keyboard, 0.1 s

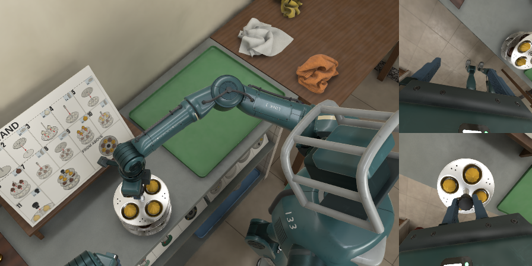R -189 1093 463, -2 100 0, 7 0 100, 33. L -225 989 164, 0 100 0, 28 0 96, 110. Base. Camera 1292, -1 86 52, 100 1 0

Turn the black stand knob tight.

R> e12 x4
